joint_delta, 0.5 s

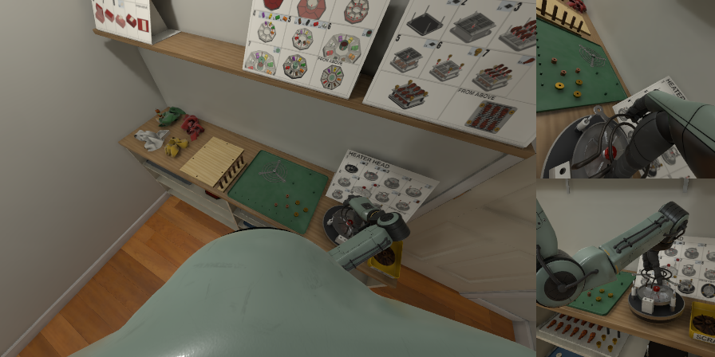R joints 68 12 100 33 -90 -64, 381 -420 1030, 3 -11 -99, 100 2 3, 108, tips 19 -10 148, 26 116 150, 5 119 150, -16 117 146. Torso joints 839. Base. Camera 101 -7 1807, 56 -5 -83, -10 -100 0

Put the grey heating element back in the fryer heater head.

R496494487492518489484t500526504i499487502m500490501r500496501 B500500500
